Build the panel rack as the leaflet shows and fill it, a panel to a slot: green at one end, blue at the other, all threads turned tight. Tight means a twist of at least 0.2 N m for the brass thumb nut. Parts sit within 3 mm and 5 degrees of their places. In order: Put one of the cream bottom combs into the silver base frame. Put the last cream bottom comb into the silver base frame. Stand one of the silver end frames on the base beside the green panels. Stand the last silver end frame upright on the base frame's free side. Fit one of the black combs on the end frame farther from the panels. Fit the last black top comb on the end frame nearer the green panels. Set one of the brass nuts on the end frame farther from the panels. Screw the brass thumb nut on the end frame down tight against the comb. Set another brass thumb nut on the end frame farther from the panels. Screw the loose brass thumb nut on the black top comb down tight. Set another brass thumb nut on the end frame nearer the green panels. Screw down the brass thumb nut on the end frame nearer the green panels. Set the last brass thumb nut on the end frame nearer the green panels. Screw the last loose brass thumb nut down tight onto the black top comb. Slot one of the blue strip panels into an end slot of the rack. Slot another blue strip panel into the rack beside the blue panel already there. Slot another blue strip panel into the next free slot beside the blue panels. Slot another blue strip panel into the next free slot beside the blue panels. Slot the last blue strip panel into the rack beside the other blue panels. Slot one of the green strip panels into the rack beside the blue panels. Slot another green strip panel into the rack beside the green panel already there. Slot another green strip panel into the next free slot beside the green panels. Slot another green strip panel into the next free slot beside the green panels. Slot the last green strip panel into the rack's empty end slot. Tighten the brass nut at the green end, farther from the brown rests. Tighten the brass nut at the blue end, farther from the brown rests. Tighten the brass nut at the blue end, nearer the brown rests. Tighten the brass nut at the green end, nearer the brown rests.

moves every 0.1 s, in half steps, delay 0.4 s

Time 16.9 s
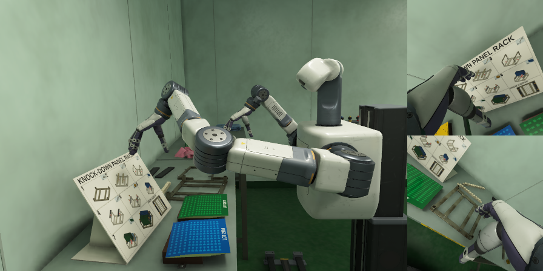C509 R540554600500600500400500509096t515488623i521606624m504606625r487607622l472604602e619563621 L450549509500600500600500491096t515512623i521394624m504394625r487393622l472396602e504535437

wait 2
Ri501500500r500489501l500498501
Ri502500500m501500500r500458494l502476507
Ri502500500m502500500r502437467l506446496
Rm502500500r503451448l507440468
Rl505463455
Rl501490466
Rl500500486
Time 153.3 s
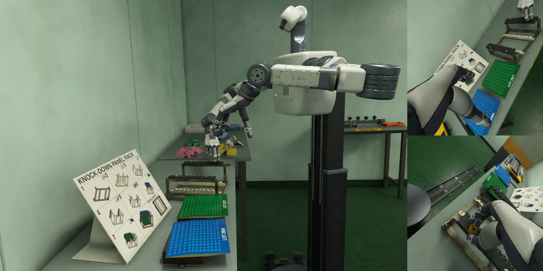C509 R512591636500600501502501400020t515528624i524563626m506563626r490541558l478541552e547506721 L525536500500600500581500441096t515512623i521394624m504394625r487393622l472396602e620497458

R500502500500566500500t502511498i499495499m500495498
R500500500502574501500t503517496i498492498m499492497
R498500499502586501500t503521494i498490497m499490496r500501499l500500499
R498500499500602500500t503518494i498491497m500491496r500501498
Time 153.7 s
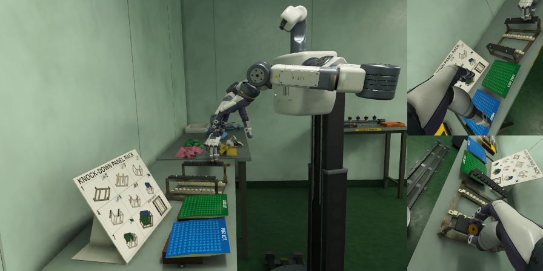C509 R513591636501600501459501409020t515528624i524563625m506563626r490542557l478542552e552505724 L525536500500600500581500441096t515512623i521394624m504394625r487393622l472396602e620497458

R497500501500618500500t502514496i499492497m500493497
R497500501502624501500t502512497i499493498m500494498e481602439
R497500501502624501500t501512497i499494498l500500499
R499500502502624501500t501512497m500495498
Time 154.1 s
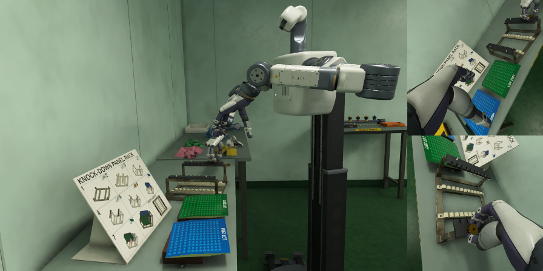C509 R513591636501600500420501440019t515529624i524563626m506563625r490542558l479541552e555511724 L525536500500600500581500441096t515512623i521394624m504394625r487393622l472396602e620497458

R499500502503606499500t501511497i499495498
R500500500504562498500i499496499m500496498
R500500500t502511497
R501500503503504499500t502514496i498495499m500495498
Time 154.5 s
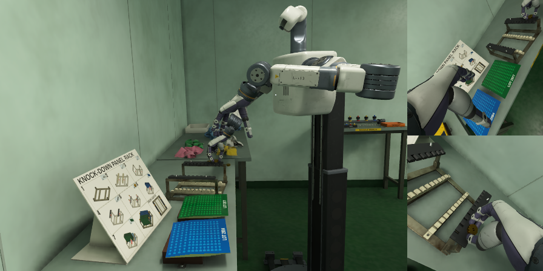C509 R512591636501600499401501517019t515528624i524562625m506563625r490543556l478541551e553530714 L525536500500600500581500441096t515512623i521394624m504394625r487393622l472396602e620497458

Ri498494498m500494498
R500500500
hold
Rt502512497i499494498m500495498
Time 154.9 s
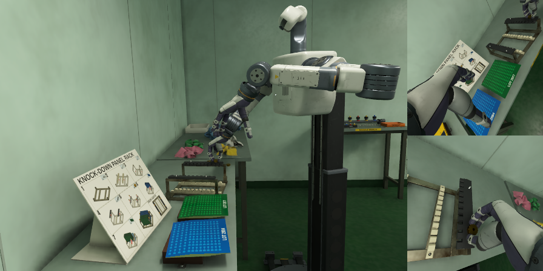C509 R512591636500600499421501561019t515528624i524563625m506563625r490543556l478541551e552542702 L525536500500600500581500441096t515512623i521394624m504394625r487393622l472396602e620497458

R500500500500496500500t501505499i500498499m500498499
R500500500500488500500t500499500i500501500m500501500e494486513
R499500502500454500500t500497500i500503500m500503500
R497498501500416500500t500495500i500505500m500505500
